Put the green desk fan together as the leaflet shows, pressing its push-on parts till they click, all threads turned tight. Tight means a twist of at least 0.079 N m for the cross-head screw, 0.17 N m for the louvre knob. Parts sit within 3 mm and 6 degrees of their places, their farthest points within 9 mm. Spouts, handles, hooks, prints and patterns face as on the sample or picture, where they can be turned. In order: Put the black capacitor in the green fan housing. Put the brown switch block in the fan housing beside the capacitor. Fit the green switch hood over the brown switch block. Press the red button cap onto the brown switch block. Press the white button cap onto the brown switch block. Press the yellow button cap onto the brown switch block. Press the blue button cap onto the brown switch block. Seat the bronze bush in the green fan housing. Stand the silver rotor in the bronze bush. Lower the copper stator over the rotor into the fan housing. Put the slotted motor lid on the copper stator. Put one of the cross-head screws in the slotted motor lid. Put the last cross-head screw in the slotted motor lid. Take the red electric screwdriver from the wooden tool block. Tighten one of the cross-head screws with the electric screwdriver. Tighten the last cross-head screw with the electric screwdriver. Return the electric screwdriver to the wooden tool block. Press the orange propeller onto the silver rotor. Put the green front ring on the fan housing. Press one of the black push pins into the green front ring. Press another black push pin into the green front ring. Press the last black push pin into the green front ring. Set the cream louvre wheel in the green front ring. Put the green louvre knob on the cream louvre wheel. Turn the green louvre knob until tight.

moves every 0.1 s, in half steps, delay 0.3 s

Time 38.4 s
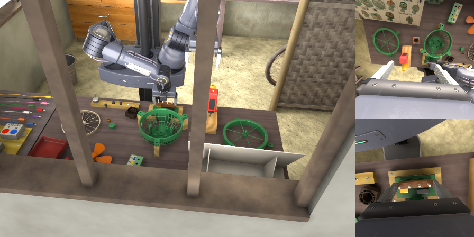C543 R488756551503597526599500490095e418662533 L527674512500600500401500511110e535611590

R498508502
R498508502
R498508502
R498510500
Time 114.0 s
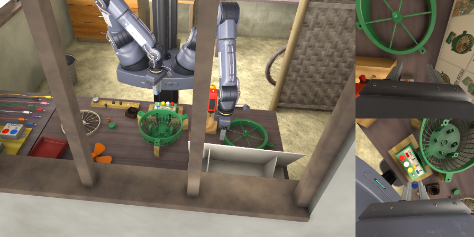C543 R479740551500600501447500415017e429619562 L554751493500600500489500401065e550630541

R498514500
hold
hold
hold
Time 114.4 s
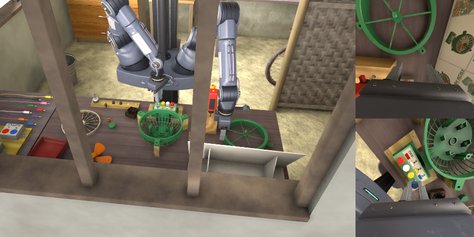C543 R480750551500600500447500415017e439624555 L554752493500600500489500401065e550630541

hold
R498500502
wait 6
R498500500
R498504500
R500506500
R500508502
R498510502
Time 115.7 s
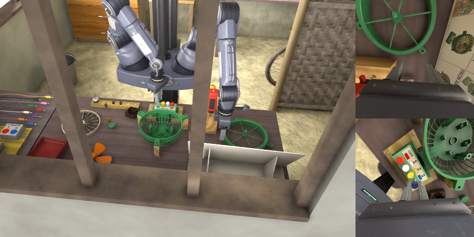C543 R480751551500600500447500415017e440625555 L554751493500600500489500401065e550630541

R498510502
R498510502
R500510502
R498510502
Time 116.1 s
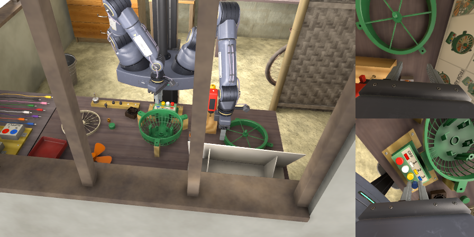C543 R480753551500600500447500415017e441626554 L554752493500600500489500401065e550630541

R498510502
R498510502
R498510502
R498512502
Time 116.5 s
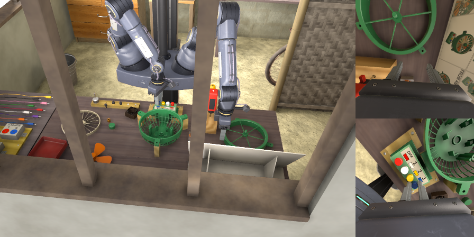C543 R480755551500600500447500415017e443627553 L554752493500600500489500401065e550630541

R498516500
hold
R498498500
hold
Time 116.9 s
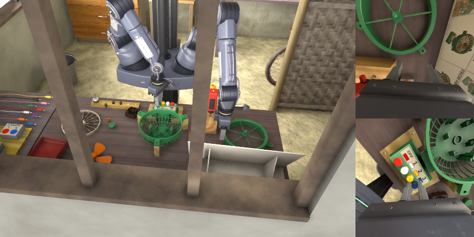C543 R480756551500600500447500415017e444627553 L554751493500600500489500401065e550630541

hold
hold
hold
hold
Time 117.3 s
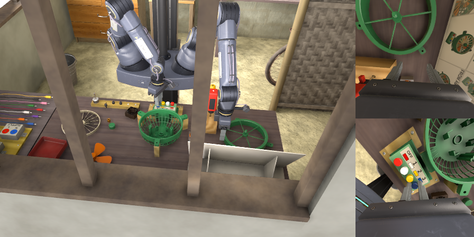C543 R480756551500600500447500415017e444628553 L554752493500600500489500401065e550630541

R498498502500500498510
hold
hold
hold
hold
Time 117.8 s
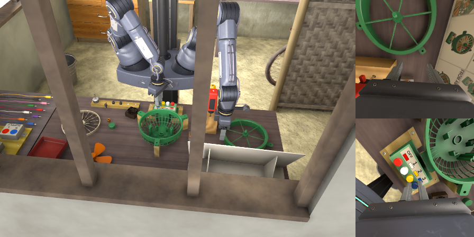C543 R480756551500600500447500415017e444627553 L554751493500600500489500401065e550630541

hold
R498496502
R498488502
R498478502
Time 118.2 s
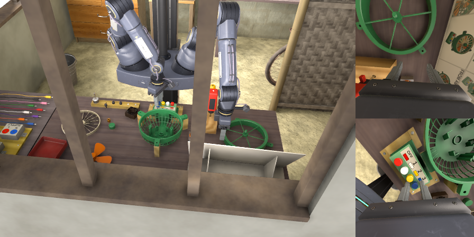C543 R480755551500600500447500415027e444627553 L554751493500600500489500401065e550630541

R498464502
R494458501
R479466496
R457480491500500500511
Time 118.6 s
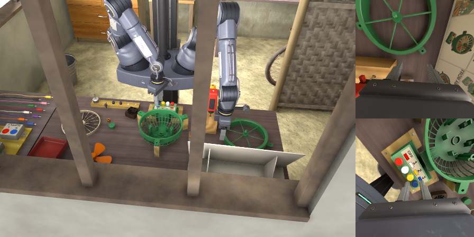C543 R480753551500600500447500415027e442626554 L554752493500600500489500401065e550630541

R429490482
R410498478
R398504473
R396508473
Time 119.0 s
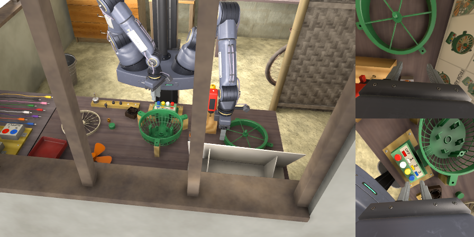C543 R475746549500600500447500415027e432622558 L554752493500600500489500401065e550630541

R394508473500502502500
R397510475
R396512473
R400514474
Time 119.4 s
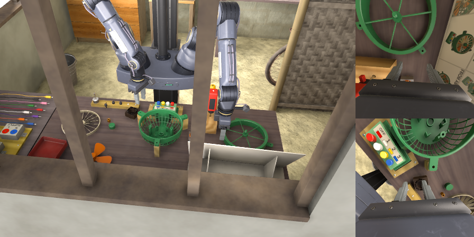C543 R455747544501600500447501415038e417621561 L554751493500600500489500401065e550630541

R400518474
R409522476
R431524484
R457526491
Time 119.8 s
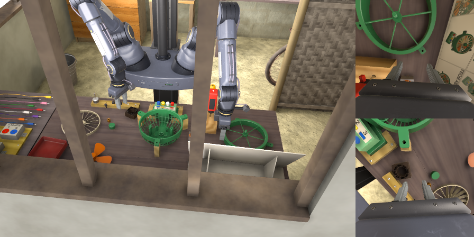C543 R432749538500600501446501416038e403623565 L554751493500600500489500401065e550630541

R481526496
R496520501
R500510502
R502502502
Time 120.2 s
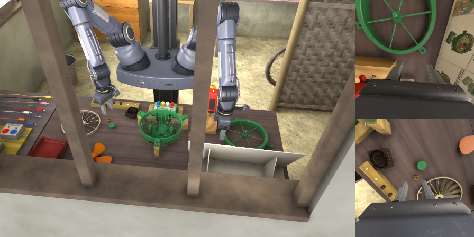C543 R417755534500600500446500416038e395628564 L554751493500600500489500401065e550630541

hold
hold
hold
hold
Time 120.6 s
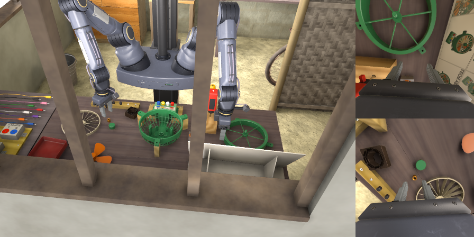C543 R416758533500600500446500416038e395629562 L554751493500600500489500401065e550630541

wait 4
R498510500
R498524500
R500536502
R500542502
R500538502
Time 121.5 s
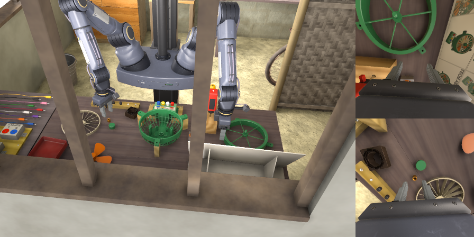C543 R416759533500600500446500416038e395630561 L554751493500600500489500401065e550630541

R500528502
R500514502
hold
hold
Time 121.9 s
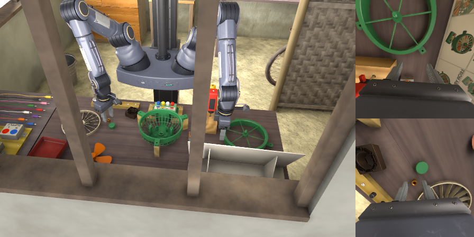C543 R416767533500600500446500416038e398635553 L554751493500600500489500401065e550630541

R500498502500500500469
hold
R498500502
hold
hold
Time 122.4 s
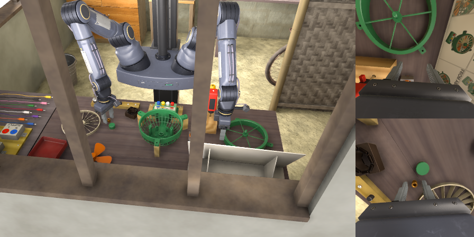C543 R417769533500600500446500416038e399636552 L554751493500600500489500401065e550630541

hold
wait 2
R500492502
R502482502
R508466498498504500500
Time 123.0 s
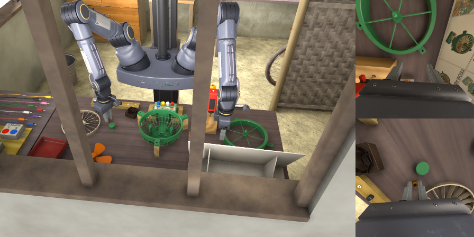C543 R416769533500600500446500416015e399636552 L554751493500600500489500401065e550630541

R517452494498508500500e489474533
R538442488500516500500e500472531
R559436481500524500500e521468522
R575438476500528498500e535472513
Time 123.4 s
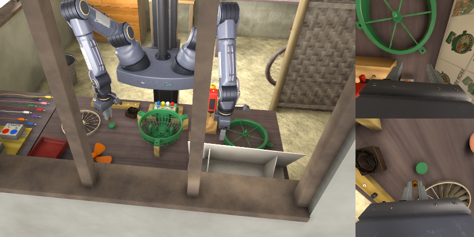C543 R418764533500600500444499417015e398633555 L554751493500600500489500401065e550630541

R581446475500532498500
R584450472500534500500
R586452470500534500500
R586456470500534500500
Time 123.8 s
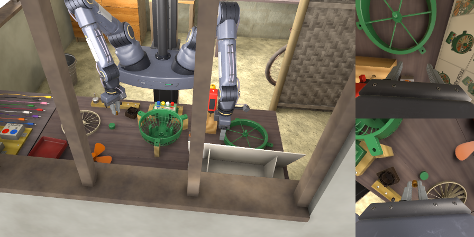C543 R431751528500600499430500428015e402627560 L554751493500600500489500401065e550630541

R584458472500534498500
R588460471500534498500
R588466471500534500500
R587478469500534500500
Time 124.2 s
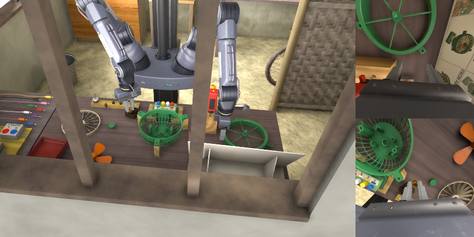C543 R449741521500600500414499449015e412623559 L554751493500600500489500401065e550630541

R584494472500534498500
R576520474500530498500
R568544475500528500500
R554570482498522500500
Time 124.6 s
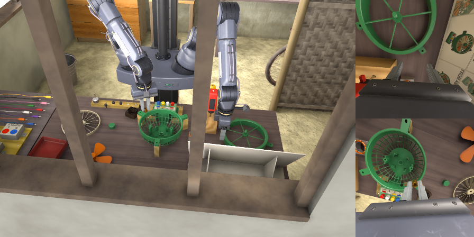C543 R469735515500600500404500473015e425624556 L554751493500600500489500401065e550630541

R536588488498514498500
R515588495498506498500
R504578499e523550464
R500554502
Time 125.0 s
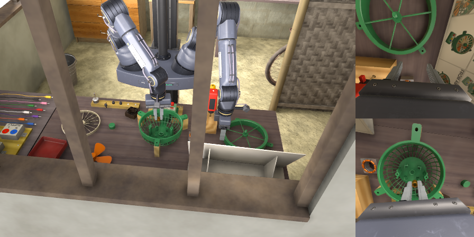C543 R483749509500600500400500492015e442634546 L554752493500600500489500401065e550630541

R498534502
R498514502
hold
hold
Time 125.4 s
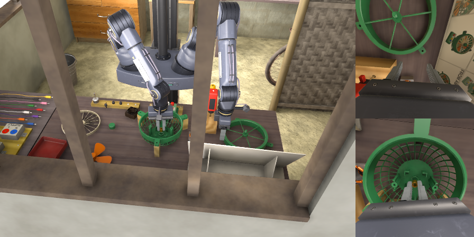C543 R484762509500600500400500493015e446642540 L554752493500600500489500401065e550630541

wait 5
R498500500
R498504500
R498506502
R498508502500502500500
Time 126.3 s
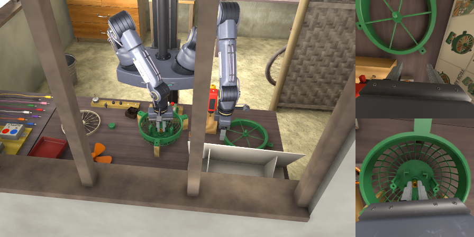C543 R484763509500600499400500493015e446642540 L554752493500600500489500401065e550630541

R498510502
R498510502
R498508502
R498508502
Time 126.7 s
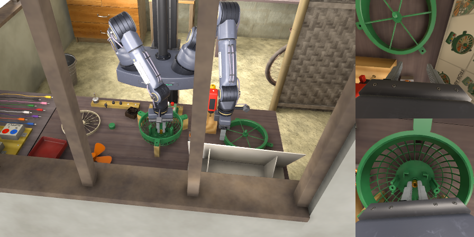C543 R484765509500600500400500494015e447643539 L554752493500600500489500401065e550630541

R498510502
R498514502
R498516502
R498498500
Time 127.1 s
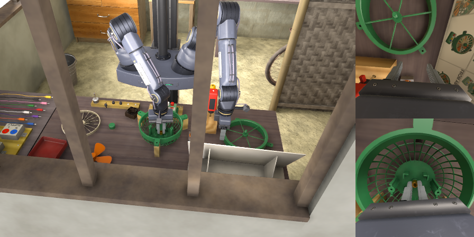C543 R484766509500600499400500494014e448645539 L554751493500600500489500401065e550630541

hold
hold
hold
hold
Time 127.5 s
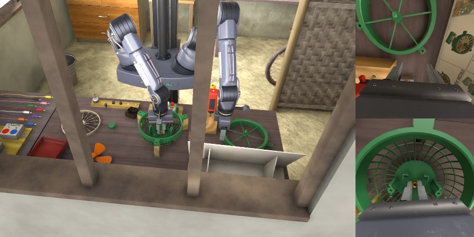C543 R484767509500600500400500494014e448645539 L554752493500600500489500401065e550630541

hold
R498496502500500500511
hold
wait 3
R498500502
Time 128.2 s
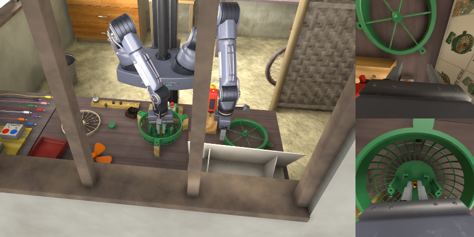C543 R484767509500600500400500494014e448645539 L554751493500600500489500401065e550630541

hold
R498494502
R498486502
R498482502
R498482502
hold
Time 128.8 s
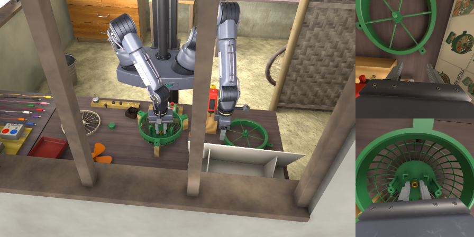C543 R484766509500600500400500494025e447645539 L554752493500600500489500401065e550630541

R498496502
R498498502500500500482
hold
hold
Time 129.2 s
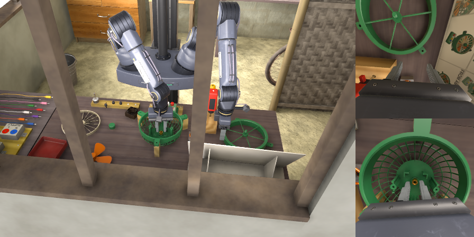C543 R484763509500600500400500494025e447643540 L554752493500600500489500401065e550630541

hold
R498500500
R498502500
R498506502
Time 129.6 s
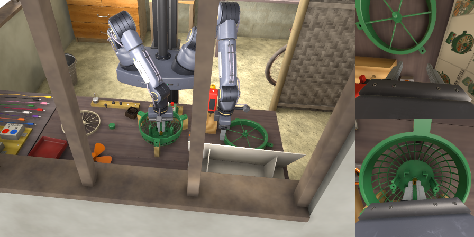C543 R484763509500600500400500494004e447643540 L554752493500600500489500401065e550630541

R498510502
R498512502
R498512502
R498512502
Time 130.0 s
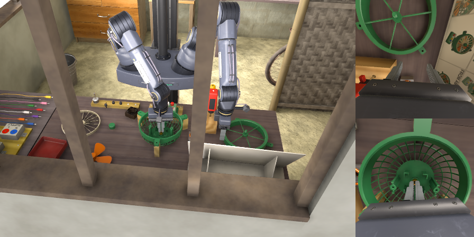C543 R484764509500600500400500494004e447643540 L554752493500600500489500401065e550630541

R497516503
R497520503
hold
hold
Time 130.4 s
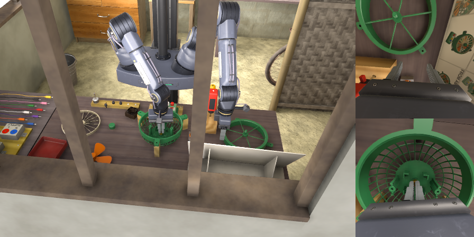C543 R484765509500600500400500494004e447644539 L554751493500600500489500401065e550630541

hold
R497496503
R497474503
R500436502
R499406504500500500540
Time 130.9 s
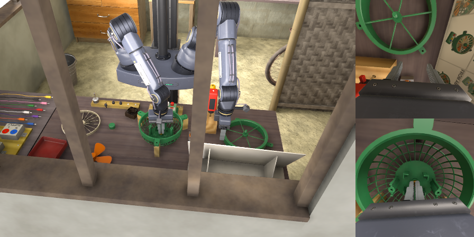C543 R484766509500600500400500494004e448645539 L554752493500600500489500401065e550630540

R491398508500500500540
R481402514500500500540
R457422530500502500540
R434448545500504500539
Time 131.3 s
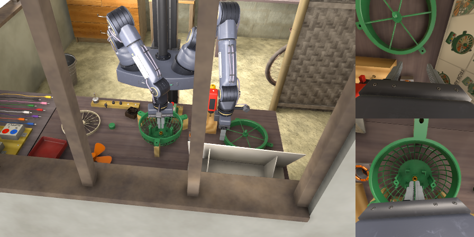C543 R484754509500600500400500494004e444637543 L554751493500600500489500401065e550630541

R414472555500504500500
R407490561500504500500
R405496561500506500500
R407496561502506500500e437476548
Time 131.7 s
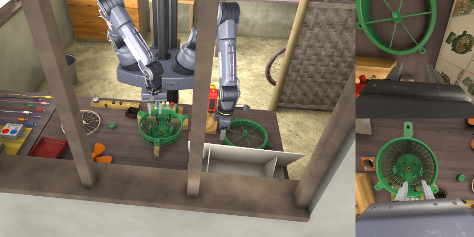C543 R476738515500600500400500495044e434625554 L554752493500600500489500401065e550630541

R403496564502506500500e436478553
R405496561500504500500e443480557
R403496564500504502500
R405496563500506502500
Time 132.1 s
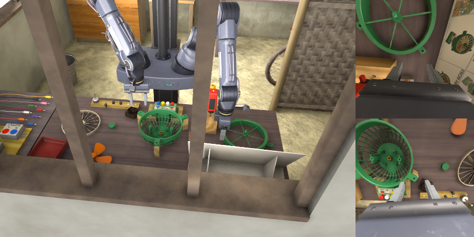C543 R455736528500600500400500499054e420618565 L554752493500600500489500401065e550630541

R407494563500506500500
R405494563500504500500
R403496564500504502500
R407496561500506502500
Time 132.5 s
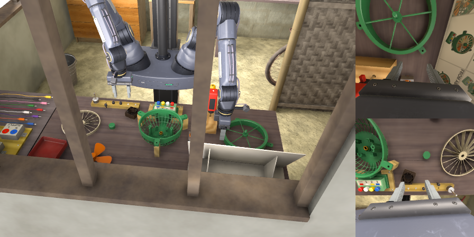C543 R435735541500600500400500503054e408613580 L554751493500600500489500401065e550630541

R403496564502506500500
R409502560502506500500
R421522552500504502500
R435544540500504502500
